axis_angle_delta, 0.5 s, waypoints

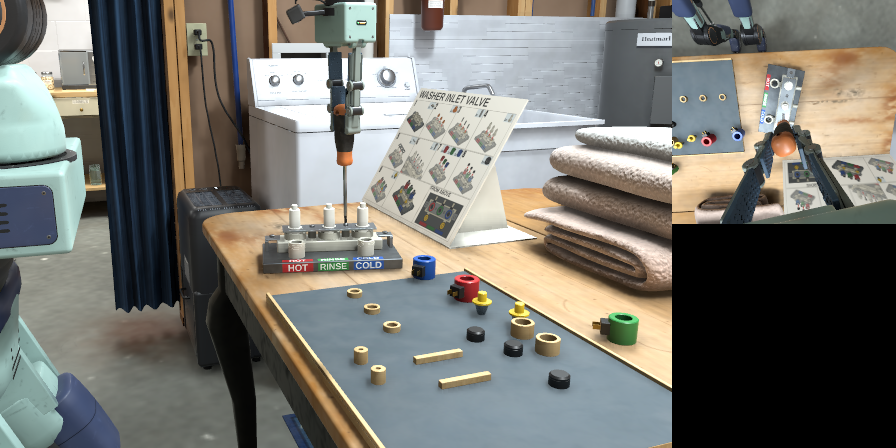R 503 298 1002, 1 2 -100, -25 97 1, 32. Camera 160 -765 1112, 28 93 -25, 96 -29 0

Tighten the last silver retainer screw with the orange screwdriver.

position: 0.1 0.0 -0.5; rotation: 0.00 0.02 -1.00 53.6; gripper: 0.0
